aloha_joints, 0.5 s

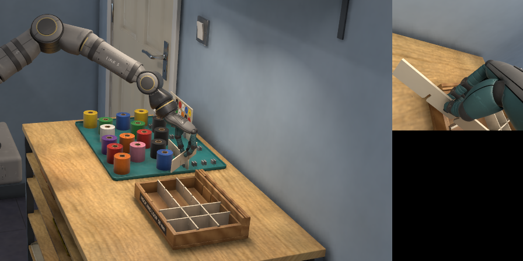R joints -19 53 -52 82 30 28 20, 605 -201 108, 4 -3 -100, 64 -76 5, 0, tips 13 31 104, 18 43 106, 3 45 105. Torso joints 573. Base. Camera -74 -1741 803, 39 85 -35, 92 -39 7
[-0.330, 0.932, -0.908, 1.425, 0.526, 0.482, 0.354, 0.00, 0.013, 0.031, 0.104, 0.018, 0.043, 0.106, 0.003, 0.045, 0.105, 0.573, 0.000, 0.000, 0.000]

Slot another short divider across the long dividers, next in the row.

[-0.263, 1.101, -1.121, 1.313, 0.566, 0.702, 0.657, 0.00, 0.014, 0.035, 0.103, 0.018, 0.041, 0.105, 0.003, 0.044, 0.105, 0.573, 0.000, 0.000, 0.000]
